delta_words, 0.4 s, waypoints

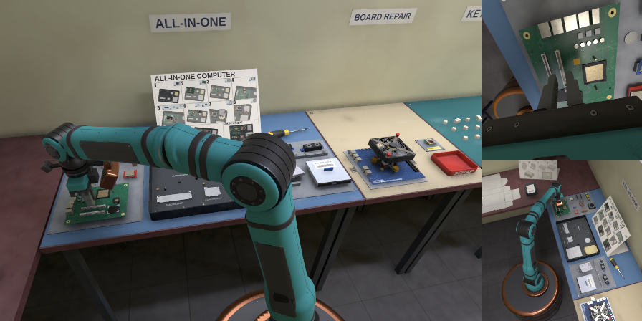R -444 728 644, 1 100 0, -21 0 98, 15. Camera 786, 2 65 76, 100 -3 0

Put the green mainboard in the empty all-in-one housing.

R left 2 down 29 away 1 tipaway 0
